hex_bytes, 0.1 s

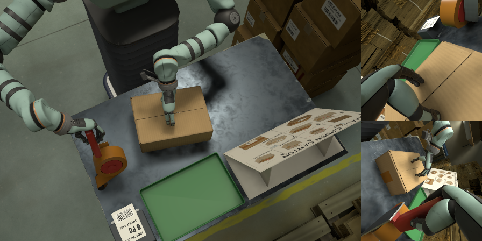R -251 1053 358, 13 94 -32, 93 0 37, 16, tips 12 26 104, 14 54 104, 3 54 105. L -21 1176 502, 0 100 -1, -20 1 98, 60, tips 13 -4 104, 17 -75 106, 4 -77 105. Base. Camera 2092, 2 93 37, 100 -2 0

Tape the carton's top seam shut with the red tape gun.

72380080A8048FD7FDFCD8008008008008008008008008008008008008008008003A8800800800800800800800800800800800800
